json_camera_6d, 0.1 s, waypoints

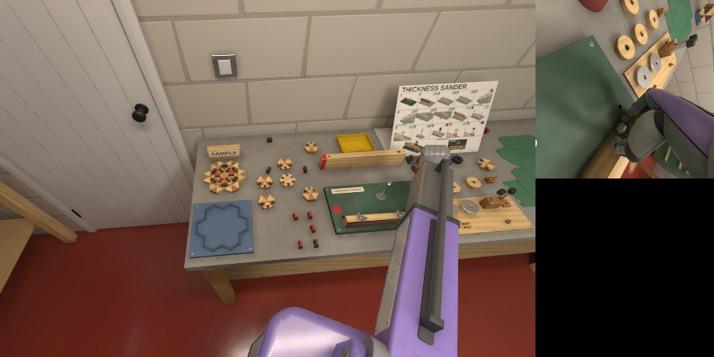R 546 115 895, -34 84 42, 92 21 32, 15, tips 15 23 122, 15 72 123, 6 35 83, -9 31 78, -18 32 69. Base. Camera 831, 0 -60 -80
{"arm": {"position": [0.546, 0.115, 0.895], "rotation": [-0.183, -0.495, 0.849, 0.922, 0.213, 0.323], "gripper": 0.015, "thumb": [0.015, 0.023, 0.122], "index": [0.015, 0.072, 0.123], "middle": [0.006, 0.035, 0.083], "ring": [-0.009, 0.031, 0.078], "little": [-0.018, 0.032, 0.069]}, "base": [0.000, 0.000, 0.000]}

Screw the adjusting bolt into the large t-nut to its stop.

{"arm": {"position": [0.546, 0.115, 0.896], "rotation": [-0.207, -0.498, 0.842, 0.895, 0.251, 0.369], "gripper": 0.009, "thumb": [0.015, 0.028, 0.122], "index": [0.015, 0.065, 0.122], "middle": [0.006, 0.036, 0.086], "ring": [-0.009, 0.031, 0.078], "little": [-0.018, 0.032, 0.070]}, "base": [0.000, 0.000, 0.000]}
